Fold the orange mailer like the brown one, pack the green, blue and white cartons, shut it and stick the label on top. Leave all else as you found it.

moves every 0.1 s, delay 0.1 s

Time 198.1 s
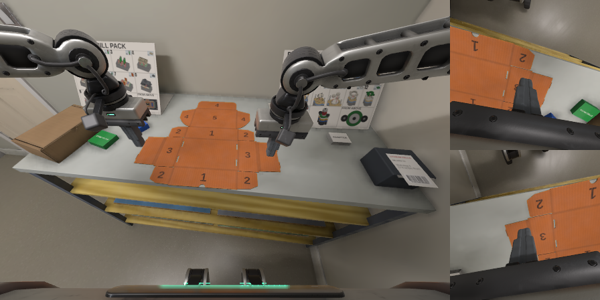C550 R530588315499600500400499507000e595511291 L437584321502600499400502507000e383512275 E500550

R503545499501501501500 L482551504500501500500e494529501
R502543499 L486551503e497526503
R501537499 L492545501
R500529500500500500500 L497536500
R501516500 L500520500
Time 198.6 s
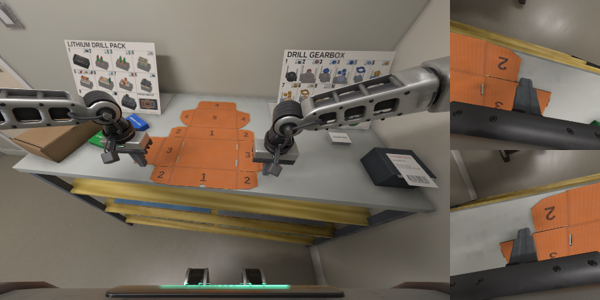C550 R531610314498600500400498508000e592521295 L430609322502600499400502508000e383524278 E500550

L500507500
hold
hold
R499508501 L500507501
R498515501 L500514501
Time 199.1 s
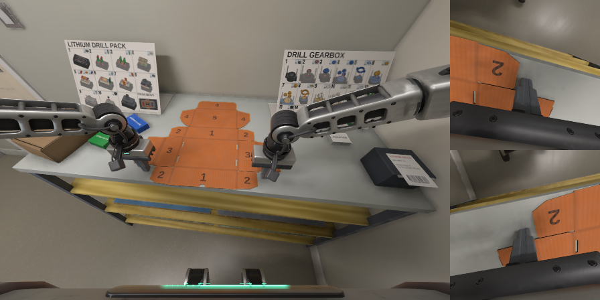C550 R531613314498600500400498508000e592523296 L430613322502600500400502508000e383525278 E500550

R499512500 L500512500
R500504500
hold
hold
R494503500 L505503499
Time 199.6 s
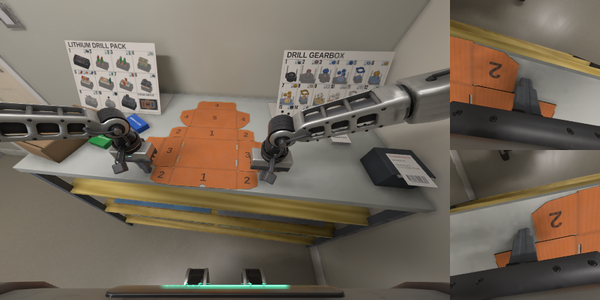C550 R531616314498600500400498508000e591524297 L430616323501600500400501508000e383526279 E500550

R490502501 L509502499
R489499501 L510499499
R496496499500500502500 L508496497500500498500
R507493493500499503500 L513493489500499497500
R515490486500498504500 L523490480500499497500
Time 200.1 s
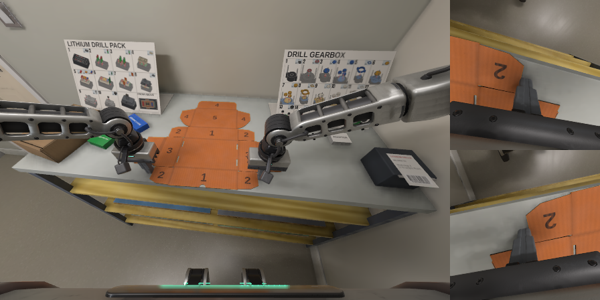C550 R530615313498600500400498508000e592524296 L434615320502600500400502507000e384526279 E500550

R519488483500498504500 L529487475500498496500
R519486483501498504500 L531485474500498495500
R517485482500497505500 L532486473500498495500
R516487483500497504500 L530488475500498496500e505494505
R517497489500498499500e517504484 L513497485500499501500
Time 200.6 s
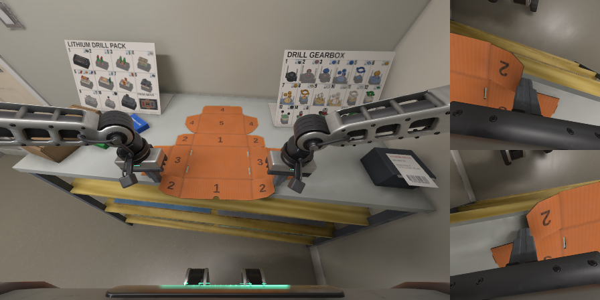C550 R541608304492600501400492504000e606521284 L448608307507600500400507503000e384524280 E500550

R517508496500499494500e506510495 L494508494499500505500
R511518499499500494500e499512503 L490518499499500505500
R503522500e495510506 L496522500e501514505
R497515500500500501500e496506505 L503514500500500499500e500516501
R493502500500500503500 L507502500500500497500
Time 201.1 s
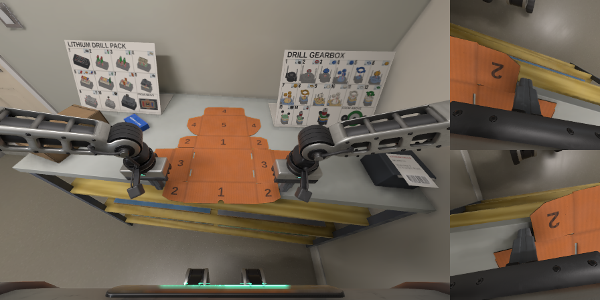C550 R545616303498600500400498503000e606526285 L446616306502600499400502503000e386528282 E500550

R492488500500500505500 L509488500500500495500
R490478500500500506500 L510478499500500494500
R483474501501500508500 L517474499500500492500
R477475501501500509500 L523476500500500491500
R470480501500500510500 L530480500500500491500
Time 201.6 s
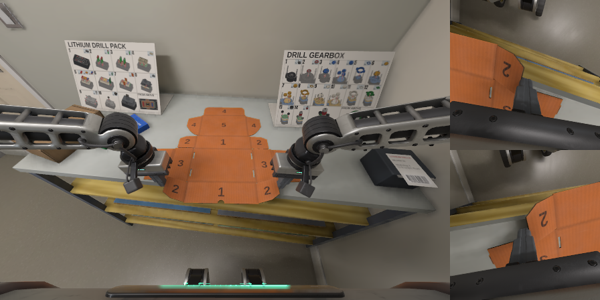C550 R538606303487599501401487503000e608523282 L453605306513599499401513503000e384526280 E500550

R466486501500500509500 L535486500500500491500
R464493501500500508500e485499515 L536494499500500492500
R463501500500500507500e479503519 L537501498500500493500
R465511501500500504500e475506522 L535510499500500495500
R469519501 L531518500
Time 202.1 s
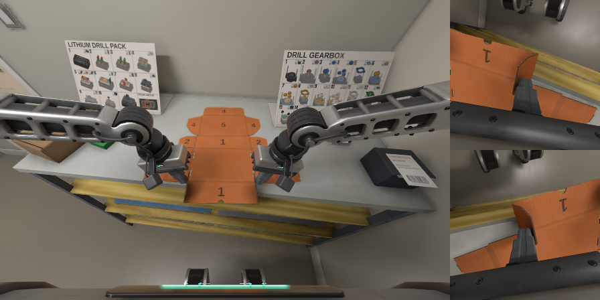C550 R520604304475597500403475503000e599524291 L472604305525597499403525503000e392527288 E500550

R476525501 L524526500
R482528500 L517529500
R491520500 L509520500
R498507500 L502506500
R507487500500500499500 L493487500500500502500
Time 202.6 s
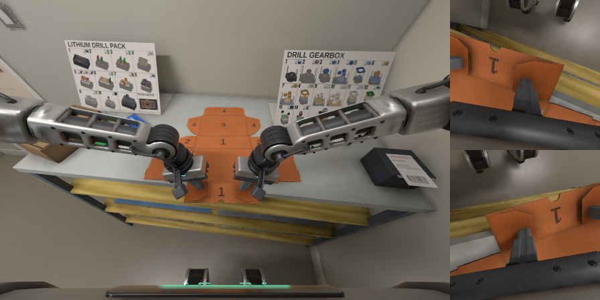C550 R512614304475597501403475503000e591530297 L479614305526597499403526503000e399533294 E500550

R516470500500500497500 L484470500500500503500
R527458500501500497500 L474458501500500503500e477472481
R535459501500500497500 L465459502500500503500e473473474
R544473509499500496500 L457473510500500504500
R550489517499500495500 L451489519500500506500
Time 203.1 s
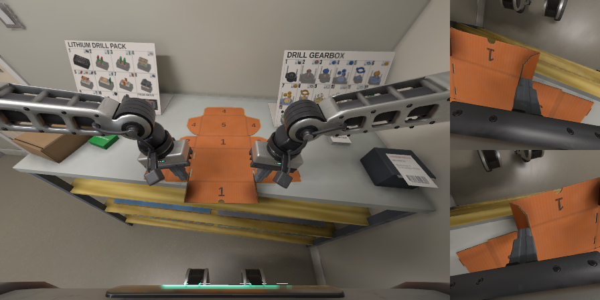C550 R527596305480598501402480503000e604519286 L464596307520598500402520503000e388522284 E500550

R552501524500500493500e521498478 L449501526500500507500
R551507527500500492500e513499485 L450507529500500507500
R551509528500500492500e510500488 L450509531500500507500
R550511529500500493500 L451511531500500508500
R547518527500500493500 L455518529500500507500
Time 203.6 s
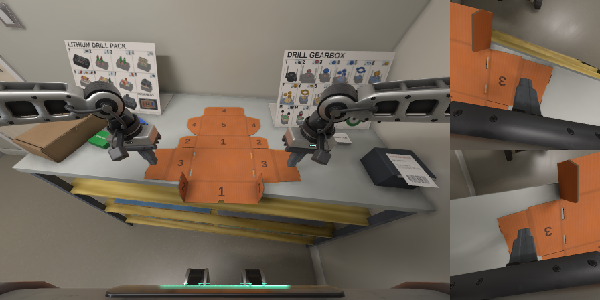C550 R554599319492600500400492503000e612520277 L437599322508600500400508503000e382523277 E500550

R541527524500500494500 L461527526500500506500
R529532518500500496500 L472532519
R516531511 L484532512
R507520505 L493520505501500501500
L498507501
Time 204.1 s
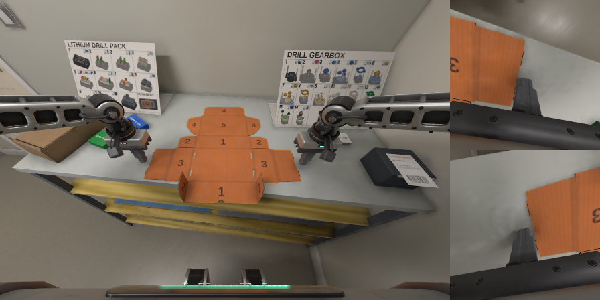C550 R568614327498600500400498503000e612526279 L424613331502600499400502503000e383529279 E500550

hold
hold
hold
hold
R499506501 L501506500
R497511503 L503511501e505501506
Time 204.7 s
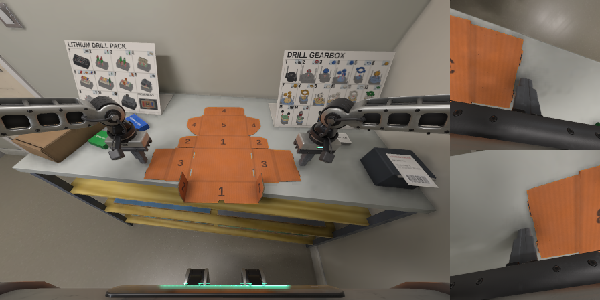C550 R568614327498600500400498503000e611526279 L425614331502600500400502503000e383529279 E500550

R493509502 L507509501
R491503501 L509502501
R493499500 L507499500
R496496500500500501500 L504496500500500499500
R496489500500499503500 L505489500500500497500
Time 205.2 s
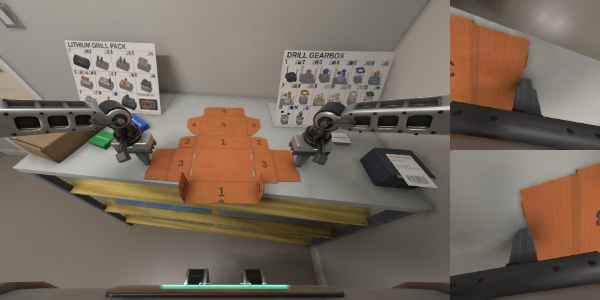C550 R566616328499600500400499503000e610527281 L427616331501600500400501502000e385529281 E500550

R494482500500499504500 L506482500500500496500
R489477500500500505500 L511477500500501495500
R483474501500500506500 L516474500500501494500
R479476501500500506500 L521476499500500494500
R478480500500499506500e498490501 L522480499500500494500
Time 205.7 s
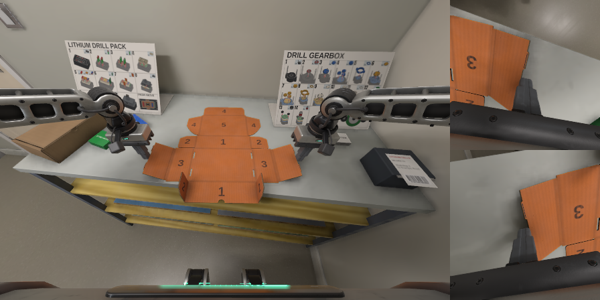C550 R561605328492600500400492503000e611524279 L431604331508600500400508502000e383526279 E500550

R485480500500499503500 L516481499499500497500
R493480502500500499500 L508480502499501501500
R496488514500500498500 L505488514500500502500
R495501528500500498500 L505500528500500502500e518496520
R494510538500500497500 L507509539500500502500
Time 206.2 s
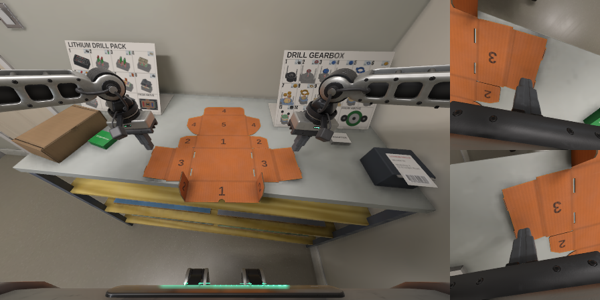C550 R557598334493600500400493502000e607520284 L436598337507600499400507502000e388523284 E500550

R493513542500500497500 L508513543501500503500
R493520538500500497500 L509521537501500504500
R493528531500500497500 L508528531500500504500
R495530521501500497500 L506530521500500503500
R497526512501500497500 L504526511501500502500
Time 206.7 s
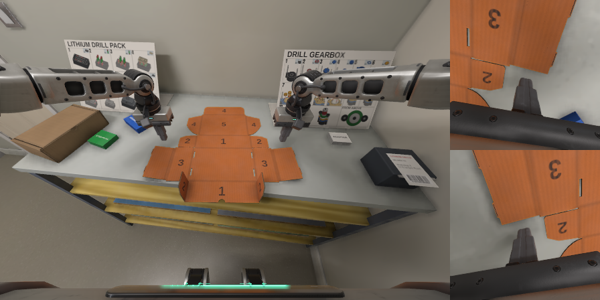C550 R553609351498600499400498502000e592527296 L441609354502600499400502502000e404529297 E500550

R498515504 L501516504501500502500
R499505501
hold
hold
R500506501500500500540 L501506500500500500540
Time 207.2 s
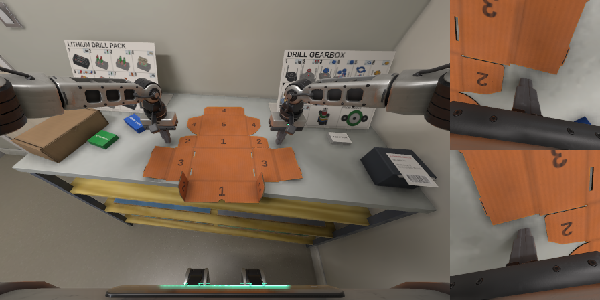C550 R553613353500600500400500503000e589530298 L441613356500600500400500502000e406532298 E500550

R499511502 L503511500
R494510501 L508509500
R490503501 L510502500
R491499500e494495503 L508499500
R495496500e498495501 L504496500
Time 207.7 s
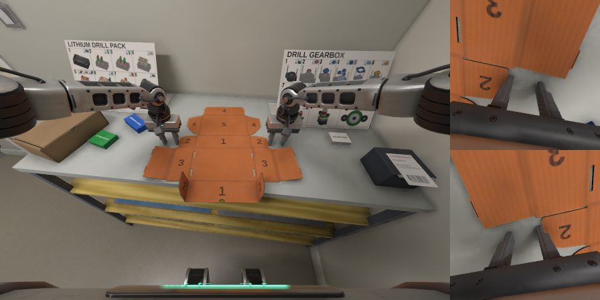C550 R551616353500600500400500503039e587531299 L443616356499600500400499502040e408533300 E500550

R496492500e501494500 L504493500500500499500
R495489500 L505489500
R492482500 L509482500500500498500
R490478500500499502500 L510478500
R498488500 L501489500
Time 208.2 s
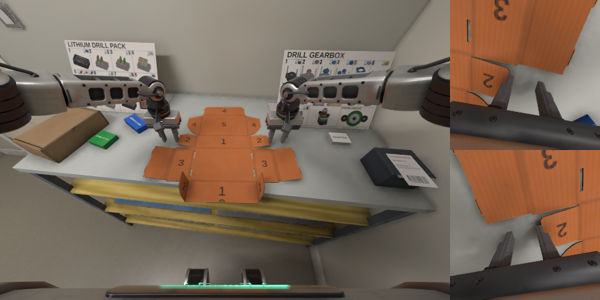C550 R549609354501600500400501502039e587527299 L445609356499600500400499502039e408530299 E500550

R509505499500500501500 L491505500
R511519500 L489518500500500500500
R504522500 L496521500
R497514500 L504514500
R493502500 L507502500
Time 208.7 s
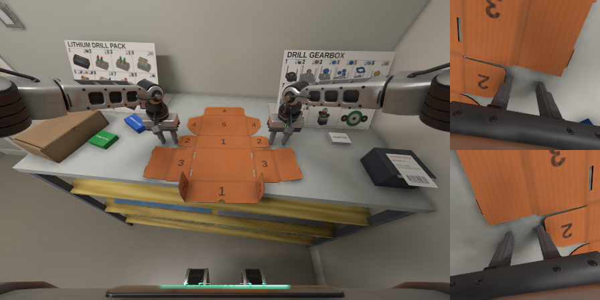C550 R551616353500600500400500502040e588531298 L443616355500600500400500502040e407533299 E500550

R491487500 L509488500500500499500
R489478500500500501500 L511478500
R482473501e499492500 L517473500500500498500e504484502
R476475500500500502500e492486503 L524475500
R469480500 L531480499500500498500
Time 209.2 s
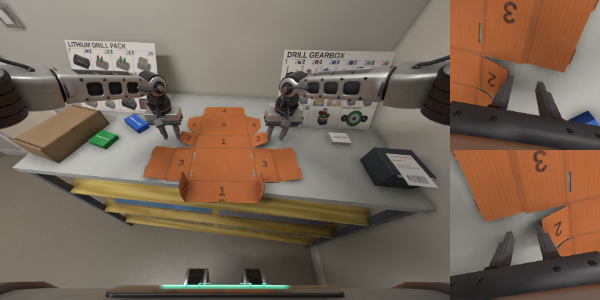C550 R545605354499600500400499503039e586526299 L449605356501600500400501502039e409527300 E500550

R465486500500499502500 L535486499
R463494501500500502500 L537494500500500498500
R463500501 L538500500
R465510500500500501500 L535510499
R469518500 L530518500
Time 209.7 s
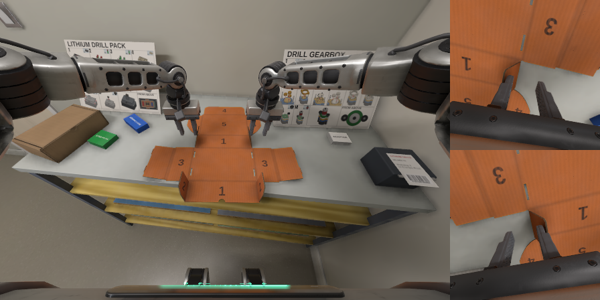C550 R526603354497600500400497502040e575525304 L468603355503600500400503502040e419527304 E500550

R475526500 L524526500
R482529500 L518529500
R491522500 L510522499
L502509500
R507485500500500499500 L492486500500500501500
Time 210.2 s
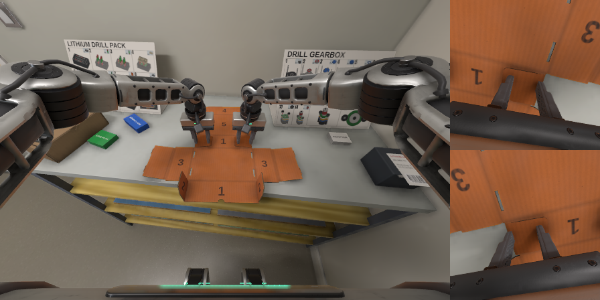C550 R518614354496600500400496502040e567532306 L476613355504600500400504502040e427534306 E500550

R515466500500500498500 L484466500
R519455500 L481455498501500501500
R516457497500502500500e518472494 L483460492502500501500e478472492
R510468493501508500500 L489476477505500501500
R505478488502515500500 L495491460508500501500
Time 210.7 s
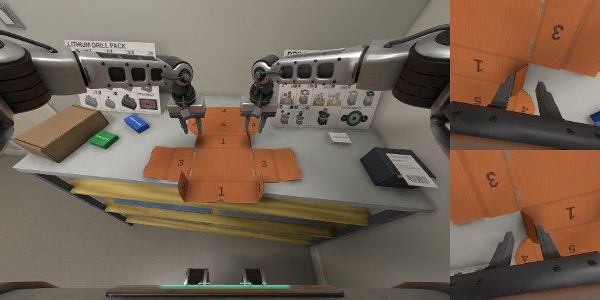C550 R526595353498600501400498507040e576520303 L468597351502600504400502502040e415522302 E500550

R502486484502518500500 L498499449510500500500
R501488484503519501500 L499499447511500500500
R500490484503519501500 L499501446511500500500
R500490484503519501500 L500504446512500500500
R500491484502519501500 L499511448512500501500e492500495
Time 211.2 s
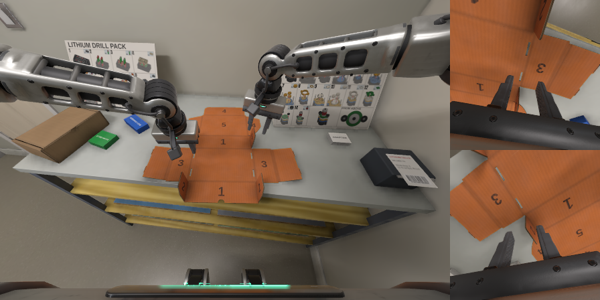C550 R526589344498600508409495540040e583513299 L467597323501597525400501502040e401517294 E500550

R500491484502519501500 L499517451511500501500e499509501
R500491484503519501500 L499519459509500500500e505514505
R500490485503519501500 L500517468508500500500e506517508
R500491487502516501500 L500511481505500500500
R500494489502513501500
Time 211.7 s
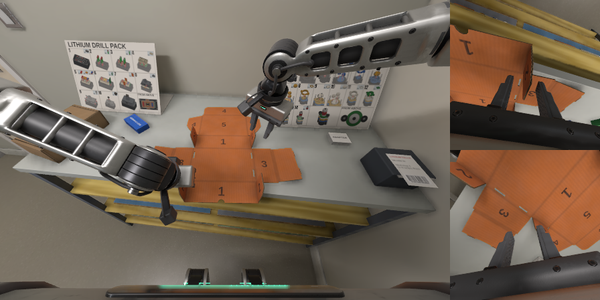C550 R526583336500599513427491568040e586507295 L466605304501591541400500503040e403523296 E500550

R500497493501508500500
hold
hold
hold
R500500498501504501538 L499500500500500500460
R500501497502508502500 L499500501499500500500
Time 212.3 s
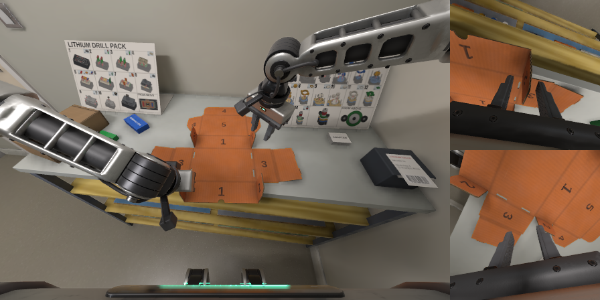C550 R526583334500599514433490573040e587506294 L466605304501591541400500502040e403523296 E500550

R500501496502510502500e502495497 L499498503492500500500
R500502495502511503500 L499496506485500501500
R499502495503512503500 L500496508482500500500
R500502495503512503500 L501497508482500500500
R500501495502512503500 L501497508482500500500
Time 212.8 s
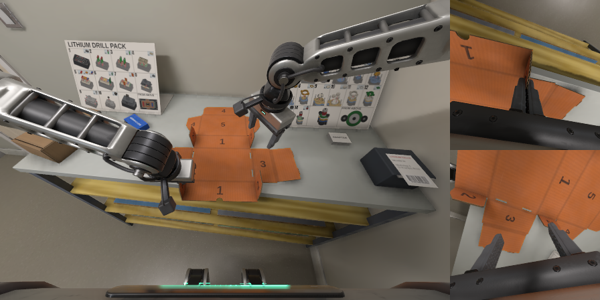C550 R526583332499598519449483584078e588504293 L466603307500598521400500503002e401518294 E500550

R500501495502512503500 L501498507481500501500
R500502495503512503500 L501498508481499501500
R500502495503512502500 L501499508480499500500
R500502495503513502500 L501500508480500500500
R500502495503513503500 L501501508481500501500
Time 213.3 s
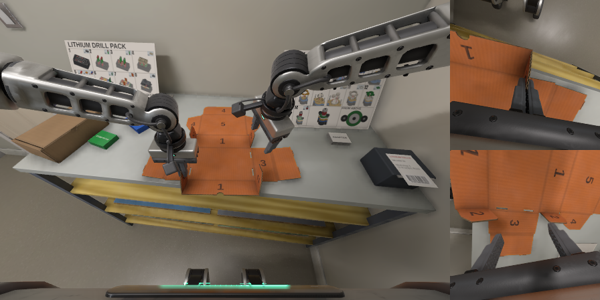C550 R526584329499597524470477593078e589504292 L467602311500599487400500502002e404520297 E500550

R500502495503512503500 L501501507481500501500
R501501495502512503500e498497499 L500502507481500501500
R500501495502511503500e498496499 L500503508481500500500
R500501496502510502500 L500503508481500501500
R500502496502509502500 L501503508482500501500
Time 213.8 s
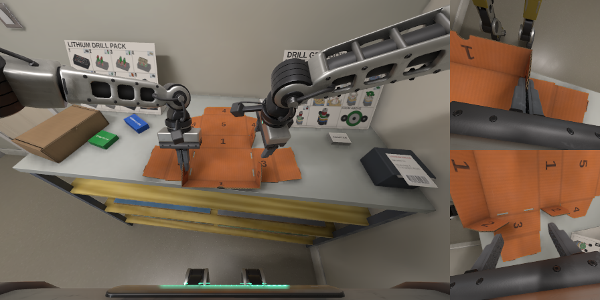C550 R526585326500596529493471595078e589502292 L467602316499589455400500503002e414528302 E500550

R500503496502508502500 L501504508482500501500
R500511498501505501500 L500505508481500501500
R500520499 L500505507482500501500
R500523499 L500504504489500500500
R500519498
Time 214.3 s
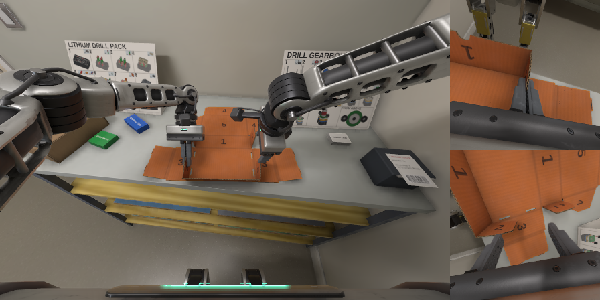C550 R526591325501595531502469595078e588506294 L467604320498570428400500503002e428539306 E500550

R500511498
hold
hold
L500501500500500500538
hold
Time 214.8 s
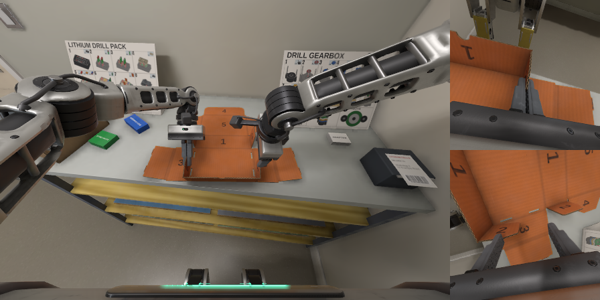C550 R526593325501595531502469595077e587507295 L467604320498569428400500503005e428539306 E500550

hold
hold
R501507501 L499500503501500500500
R501510504 L499500515506500500500
R501512508 L500500529511500500500e510492503
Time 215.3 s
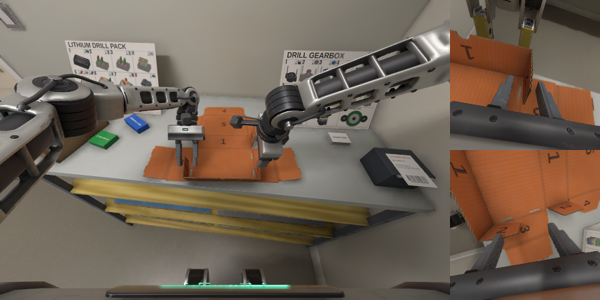C550 R526593325501595530502470595077e587507295 L467604321498570429400500503040e429538306 E500550

R501513510 L500501538514500500500e514490503
R501514510 L500501543516500500500
R501514509 L500500545517500500500
R501514508 L500500545518500500500
R502509506 L499500544518500500500
